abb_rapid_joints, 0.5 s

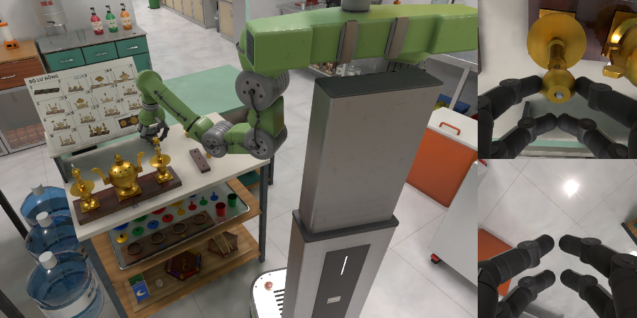R joints 44 -18 59 87 120 154 9, 388 -465 206, 22 -10 -97, 42 91 0, 3, tips 19 -10 146, 18 10 146, -18 10 147, -18 -10 147. L joints 49 -5 63 65 126 145 10, 409 544 222, 19 12 -97, -42 90 3, 26, tips 18 22 146, 18 -21 146, -18 -7 142, -18 7 142. Torso joints 764. Base. Camera -675 404 901, 78 -14 -61, -20 -98 -3
T_ROB_R: MoveAbsJ [44.1,-17.9,59.4,86.9,120.4,153.6,8.6], vmax, fine, tool0;
T_ROB_R: g_MoveTo 3.5;
T_ROB_R: Set_thumb [18.9,-10.0,146.5];
T_ROB_R: Set_index [18.4,9.5,146.2];
T_ROB_R: Set_middle [-18.4,10.1,146.6];
T_ROB_R: Set_ring [-18.4,-10.0,146.5];
T_ROB_L: MoveAbsJ [48.6,-4.6,63.3,65.4,126.0,145.3,10.2], vmax, fine, tool0;
T_ROB_L: g_MoveTo 26.3;
T_ROB_L: Set_thumb [18.4,21.6,146.0];
T_ROB_L: Set_index [18.4,-20.6,146.4];
T_ROB_L: Set_middle [-18.4,-7.0,142.0];
T_ROB_L: Set_ring [-18.4,7.3,141.9];
Set_torso [764.3];
Set_base [0.0,0.0,0.0];

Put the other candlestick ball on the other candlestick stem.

T_ROB_R: MoveAbsJ [44.1,-17.8,59.3,86.9,120.4,153.6,8.6], vmax, fine, tool0;
T_ROB_R: g_MoveTo 3.6;
T_ROB_R: Set_thumb [18.9,-10.2,146.6];
T_ROB_R: Set_index [18.4,9.7,146.3];
T_ROB_R: Set_middle [-18.4,10.1,146.3];
T_ROB_R: Set_ring [-18.4,-10.3,146.6];
T_ROB_L: MoveAbsJ [48.6,-4.6,59.0,67.9,129.1,141.2,13.3], vmax, fine, tool0;
T_ROB_L: g_MoveTo 11.7;
T_ROB_L: Set_thumb [18.4,10.2,142.3];
T_ROB_L: Set_index [18.4,-4.1,140.7];
T_ROB_L: Set_middle [-18.4,-5.7,141.6];
T_ROB_L: Set_ring [-18.4,5.8,141.4];
Set_base [-0.2,-0.1,0.0];
